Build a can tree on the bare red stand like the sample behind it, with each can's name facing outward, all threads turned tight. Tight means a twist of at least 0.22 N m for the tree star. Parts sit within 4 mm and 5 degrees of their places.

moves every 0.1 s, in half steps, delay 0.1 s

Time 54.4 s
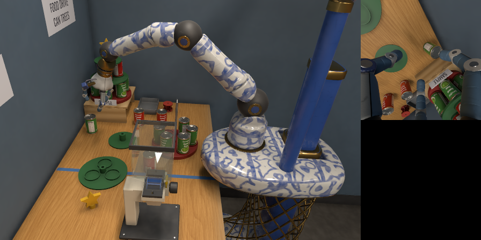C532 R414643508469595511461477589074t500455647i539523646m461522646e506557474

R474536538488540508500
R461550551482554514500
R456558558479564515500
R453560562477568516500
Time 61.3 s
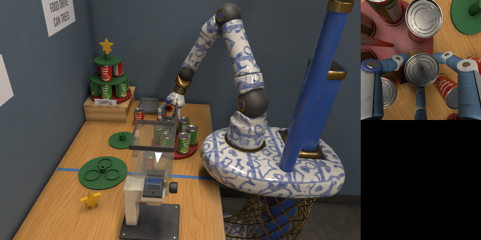C532 R490675526470591473443506582049t500467646i528515646m472516645e544549516

R499494503
R499500503
R498504501
R500508500
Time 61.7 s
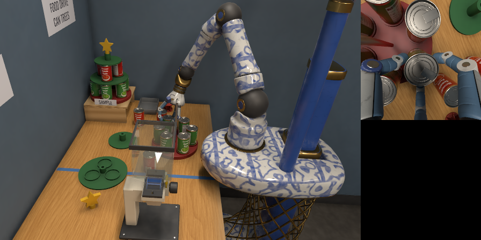C532 R490674526470591473443506582049t500467646i528515646m472515645e545548516

R500512500
R500508500
R500506500
hold
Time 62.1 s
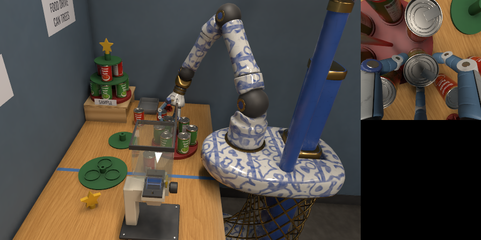C532 R490675527470591473443506582049t500467646i528514645m472515645e544549517

hold
R499494498
R499482498
R499484498
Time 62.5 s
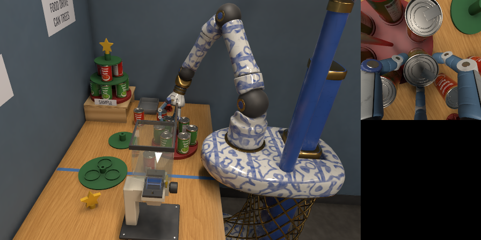C532 R490675527470591472443506582049t500467646i528514645m472515645e544549517

R500492500
hold
hold
R499500498
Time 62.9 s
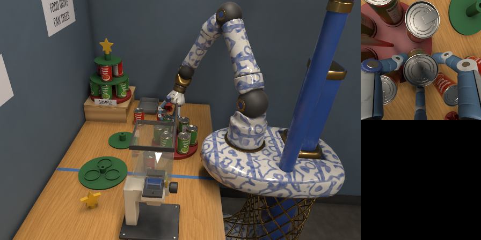C532 R490673526470591473443506582049t500467646i528514645m472515645e545548515

R497502499500498500500
R497504499
R500508500t500514495i489491495m511489495
R500510500
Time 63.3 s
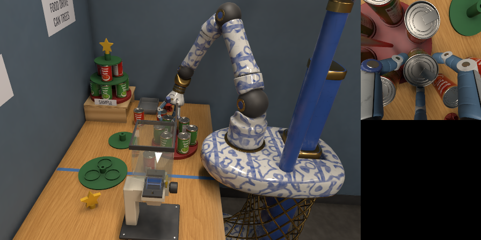C532 R490674526471592472442506581049t500467646i528514645m472515645e544548516

R500512500
hold
hold
hold
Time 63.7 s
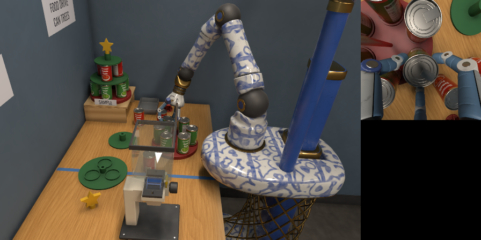C532 R490675526470591472442506581048t500466646i528514645m472514645e544549517

R500498500
R500492500
R500490500504500495500t500514496i490491497
R502490499511500490500
R499494498513500486500
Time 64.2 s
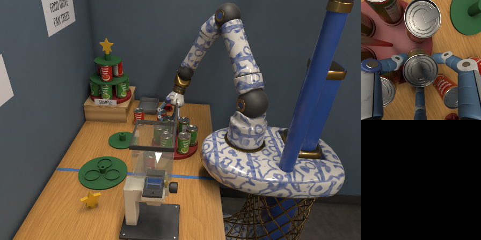C532 R490674526472592474442506582049t500466646i528514645m471514645e543548515

R497496499512500487500
R498496501507500492500
hold
hold
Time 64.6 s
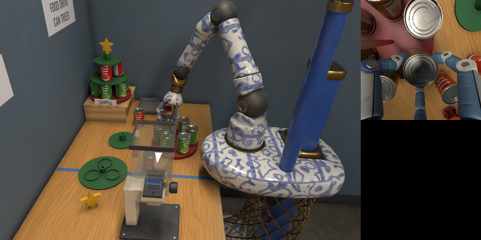C532 R490674526480596481443504582049t500466646i528514646m471514645e539546509

hold
R500500500
R503502501500498500500
R503504501
R500508500
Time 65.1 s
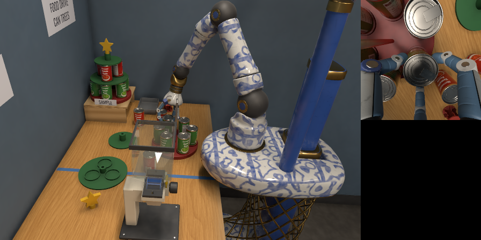C532 R490674527480596481442504582049t500466646i528514646m471514645e539546509

R500512500
R500512500
R500506500
hold
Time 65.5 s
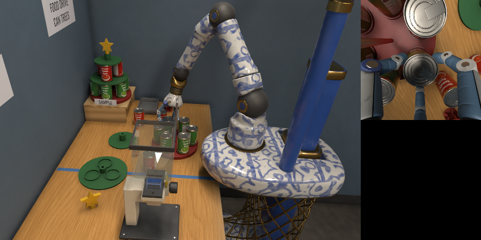C532 R490677527480596481442504581049t500466646i528514646m471514645e538547511

hold
R500502500t500508498i495495498m506495498
Rt500501500i499500500m501500500
Rt500499500i501500500m499500500
Rt500498500i501501500m499500500
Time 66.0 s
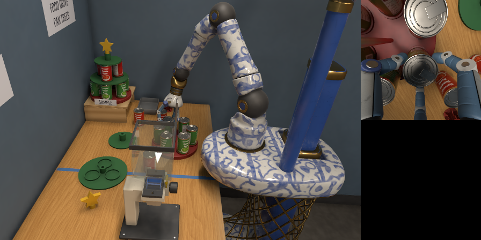C532 R490677527480596481442504581050t500466646i528514646m471515646e538548511

Rt500498500i502501500m498501500
Ri502501500
Rt500499500
Ri502502500m499501500
R500484500i502502500m499502500
R499458498i502503500
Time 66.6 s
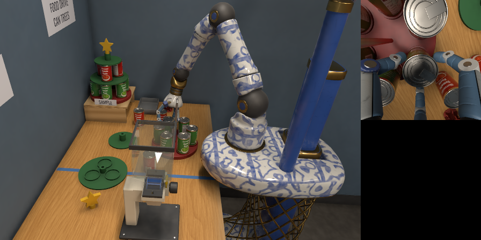C532 R490677527480596481442504581056t500463646i531516646m468516646e538548511

R495432496t500504501i496499501m504500501
R485416492i496499501m504499501
R464432482499506498500t500505500
R434470468502512495500t500506500i495498500m504498500
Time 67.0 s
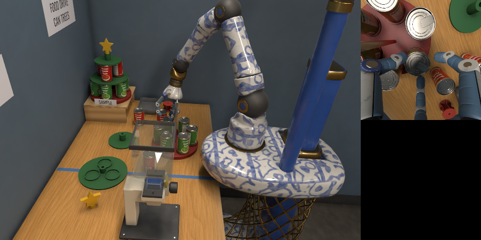C532 R489663526480596481442504581053t500465647i530517647m470517646e542541502

R413502457503514492500t500503499i497498499
R407518453503516492500t500507498i491495497m509495497
R409520454503516492500t500502500i499499500m501499500
R411520453503514492500t500506499i494496498m506497498
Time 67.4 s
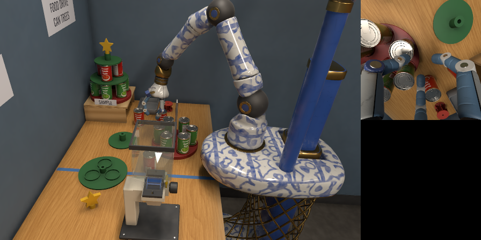C532 R472661517484597485451506587042t500471646i525514646m475515646e532543496

R414522450504514494500t500498501i502501501m498501501
R415522447506516495500i502501501m498501501
R419522442506516495500
R421522437504514494500
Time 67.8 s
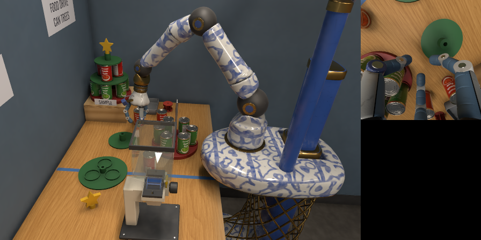C532 R453666507489599489462506592038t500472646i523513646m477514646e517550490

R423522433504514494500
R428522429504516495500
R433520426504516495500
R434520424506514495500
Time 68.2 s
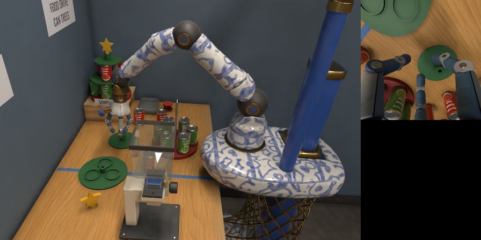C532 R436671492494600493473505596041t500471647i525514647m475514646e504560479

R434522424506514495500
R435522421504516495500
R442520431504514495500
R454516445504510498500
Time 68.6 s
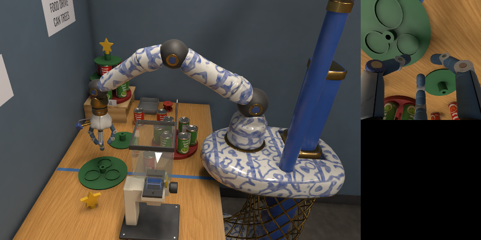C532 R422676475498600498484502599041t500471647i525514647m475514646e494574467

R470510464502506499500
R487504484
hold
hold
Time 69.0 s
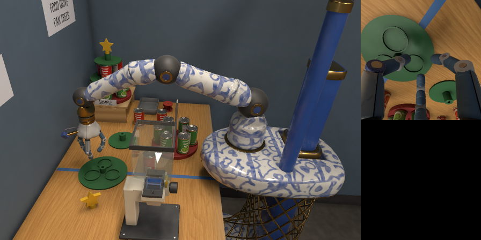C532 R416679466501600500490500599042t500471647i525514647m475514646e490583462

hold
hold
hold
R501498502
hold
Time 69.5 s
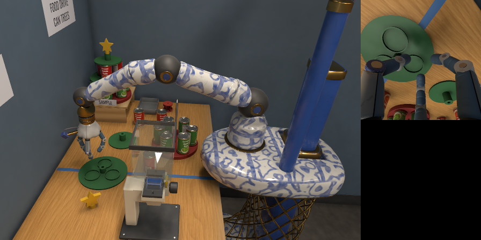C532 R416679467500600500490500599042t500471647i525514647m475514646e490583462

hold
hold
B497502500
B490508500
B482515500
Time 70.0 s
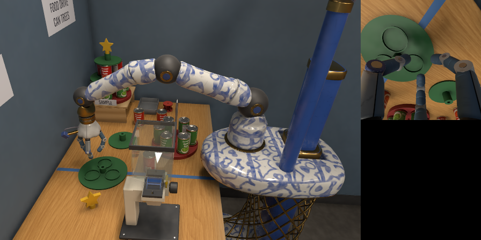C532 R416679467500600500489500599042t500471647i525514647m475514646e491583462

B476519500
B476519501
B480516501
B489509500
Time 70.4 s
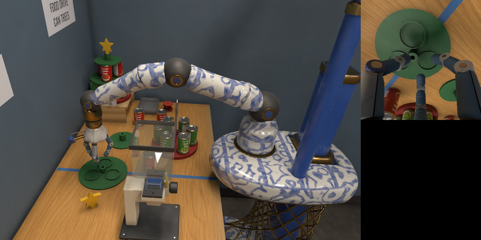C532 R425679459500600500489500599042t500471647i525514647m475514646e500583455

hold
hold
hold
hold
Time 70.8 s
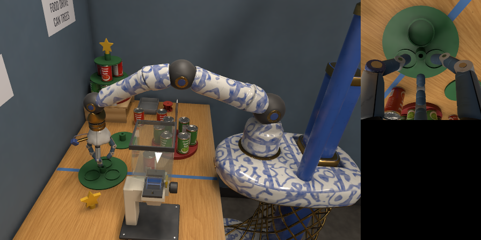C532 R428679457500600500489500599042t500471647i525514647m475514646e502583452

hold
hold
R500524500500502500500
R500550500
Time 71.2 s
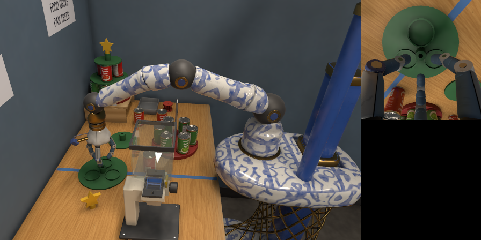C532 R428679456500600500489500599042t500471647i525514647m475514646e502583452

R500558500
R500550500
R501530502
hold
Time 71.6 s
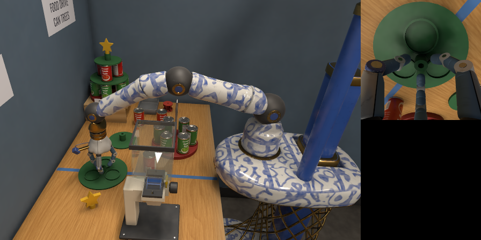C532 R428690456500600500490500600042t500471647i525514647m475514646e500589452

hold
Rt500503500i498499500m502499500
Rt500508500i493496500m507496500
Rt500512500i490494500m510494500
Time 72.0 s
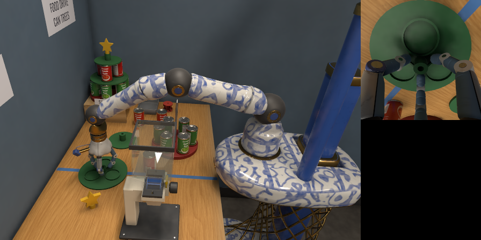C532 R428691457500600500490500600039t500472647i524514647m476514646e500590452

Rt500512500i490494500m510494500
Rt500503499i497498499m503498499
Rt500505497i493496496m507496496
Rt500510494i487492492m513492492
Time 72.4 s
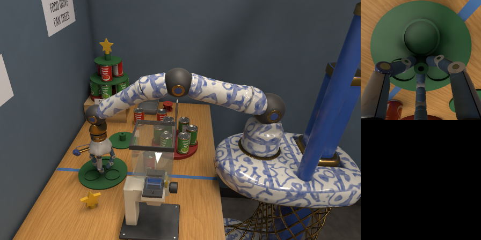C532 R428691457500600500490500600023t500481647i517510647m483510647e500590452

Rt500512494i485491491m515491491
hold
Rm514492492
Ri486493493
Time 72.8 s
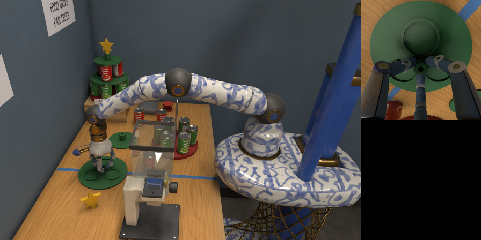C532 R428691457500600500490500600021t500482646i516509646m484509645e500590452

hold
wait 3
R501498497
hold
hold
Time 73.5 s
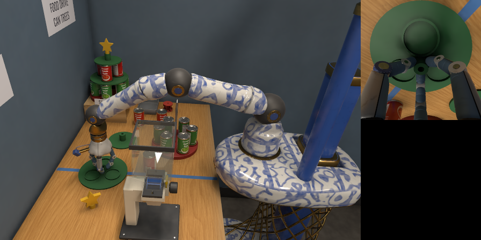C532 R428691456500600500490500600021t500482646i516509646m484509645e500590452

hold
R504470503
R509440509
R529426521500496500500
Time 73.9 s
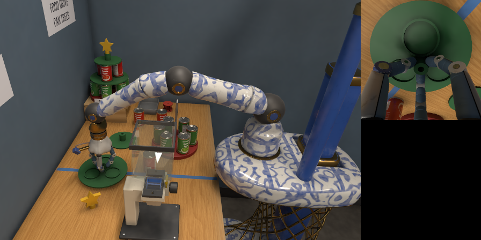C532 R428687457500600500490500600021t500482646i516509646m484509645e501588452

R548422536500492500500
R560422543500490500500
R563426544499490498500
R563428544501490497500
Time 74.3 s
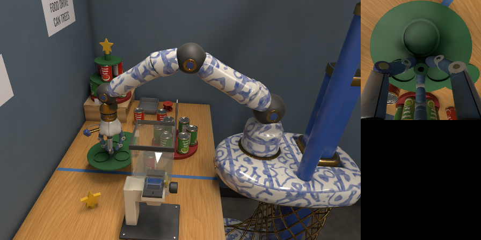C532 R439670464499600500484500599021t500482646i516509646m484509645e509570455

R564428546501490497500
R566426545501490497500
R564426546499490498500
R564428546499490498500
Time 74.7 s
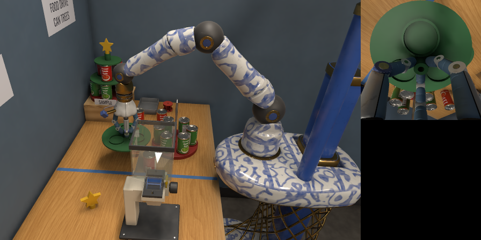C532 R452655474499600500477500597021t500482646i516509646m484509645e521554459

R564428546501490497500
R563426544501490497500
R562426547501490497500
R562428547499490498500
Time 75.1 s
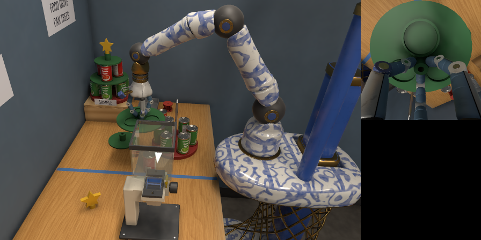C532 R466639484499600500469500595021t500482646i516509646m484509645e535542463

R563428544499490498500
R563428544501490497500
R562428547501490497500
R562426547499490498500
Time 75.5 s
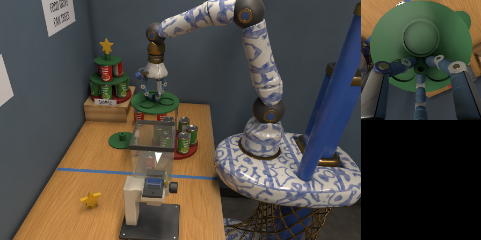C532 R479623494500600500462500593021t500482646i516509646m484509645e550535464

R562428547500490500500
R565438548502488499500
R565456548501486497500
R550496537
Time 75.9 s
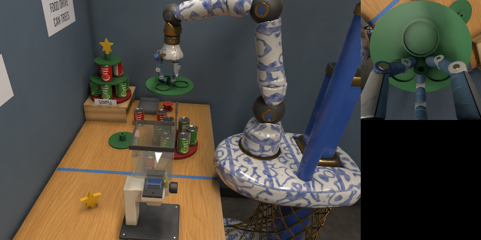C532 R493609504499600500454499589021t500482646i516509646m484509645e563531465

R532536524
R515556512
R505562504500498500500
R501560502
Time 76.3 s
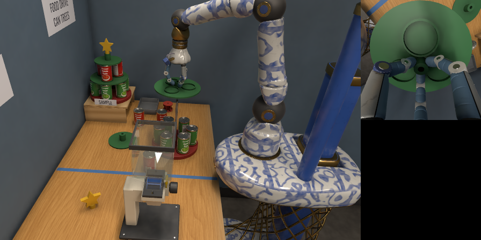C532 R499617509500600500452500588021t500482646i516509646m484509645e565531465

R500550500
R500528500
hold
hold
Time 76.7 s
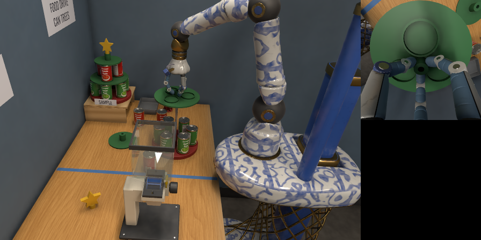C532 R499626509500600500451500587021t500482646i516509646m484509645e562532466

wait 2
R502502499500502500500
R502506499
R502508499
R500510500
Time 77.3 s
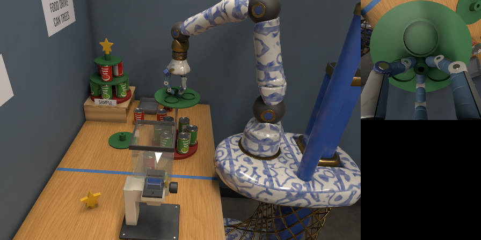C532 R500627509500600500452500588021t500482646i516509646m484509645e562532466

R500510500
R500508500
R500508500
R500510500
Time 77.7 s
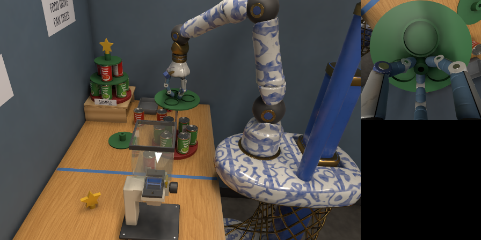C532 R500629509500600500452500588021t500482646i516509646m484509645e561532467

R500510500
R500508500i485493492m514493493
R502508499
R502508499
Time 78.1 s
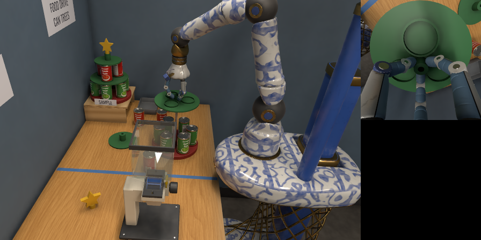C532 R500631509500600500452500588021t500482646i516509646m484509645e560532467

R500504500
hold
hold
hold
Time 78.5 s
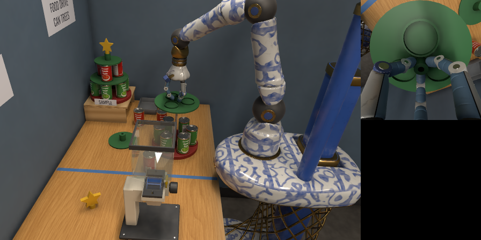C532 R500633509500600500452500588021t500482646i516509646m484509646e559532467

R498520501500500491500t500509496i487494494m512494494
R496542500500500482500t500508496i488494494m511494494
R493554499499500476500t500507497i489495495m510495495
R496554500500500473500i490495495
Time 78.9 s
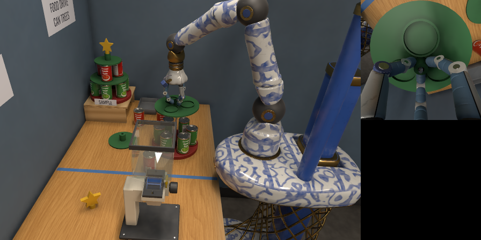C532 R499639509509600500452505588021t500482646i516509646m483509646e554534469

R494546501500500469500
R493536499501500466500t500506497i491496496m510495496
R493534499501500466500i492496497
R494536501499500467500i494497498
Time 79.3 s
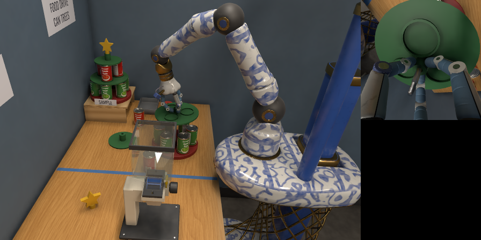C532 R499648509532595499455516588021t500482646i515508644m482510647e537542471

R494540501498500474500
R498546501499500485500i495498498m511494494
R500548500501500493500m510492494
R500546500
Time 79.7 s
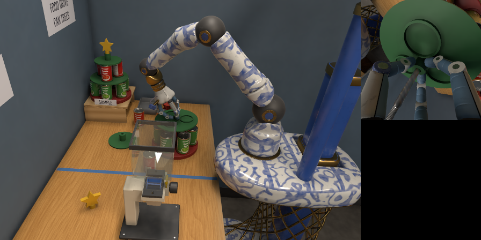C532 R498658509548588499458524588021t500481646i515508645m483511646e524553474

R502528499i495499498
hold
hold
R500504500i495498499m508491495
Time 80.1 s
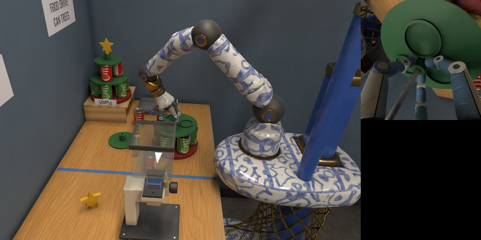C532 R498663509548588499458524588022t500481646i515509645m483511646e521556474

R500508500
R501508502
R501506502
R500508500
